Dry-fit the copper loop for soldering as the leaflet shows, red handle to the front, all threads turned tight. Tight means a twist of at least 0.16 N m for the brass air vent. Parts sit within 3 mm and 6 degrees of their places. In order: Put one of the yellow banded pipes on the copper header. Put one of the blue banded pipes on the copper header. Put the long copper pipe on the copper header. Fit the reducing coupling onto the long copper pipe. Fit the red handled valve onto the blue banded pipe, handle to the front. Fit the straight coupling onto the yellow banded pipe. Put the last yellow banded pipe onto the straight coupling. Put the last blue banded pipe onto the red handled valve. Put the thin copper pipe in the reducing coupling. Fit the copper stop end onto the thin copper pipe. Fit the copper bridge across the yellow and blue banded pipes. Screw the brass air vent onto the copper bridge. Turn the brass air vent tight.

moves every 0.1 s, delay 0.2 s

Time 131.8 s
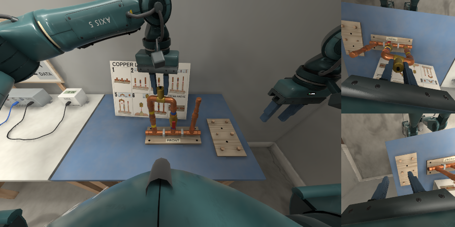C546 R581571311500600500400500494051e632536258 L492561332500600499405501532025e423520305 E496546

L500500500500534500500
hold
hold
hold
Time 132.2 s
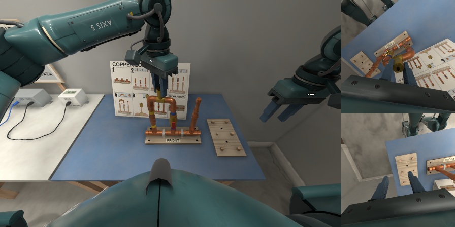C546 R581571311500600500400500494051e632536258 L492562332500600499433501574025e424521305 E496546

L500500500501500500512
hold
hold
hold
L500500500500488500500
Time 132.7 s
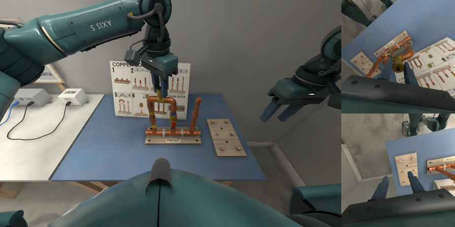C546 R581571311500600500400500494051e632536258 L492562332500600500433500574037e423521305 E496546

L500500500500467500500
L500500500500451500500
L500500500499446500500
L500500500500444500500e499491497
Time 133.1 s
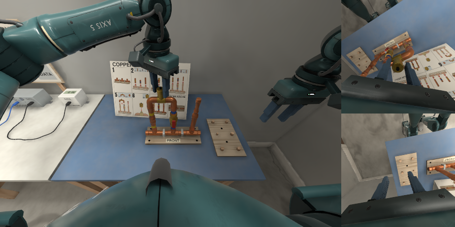C546 R581571311500600500400500494051e632536258 L492562332500600500414500551037e423520305 E496546

L500500500500444500500
L500500500500444500500
L500500500500445500500
L500500500500444500500
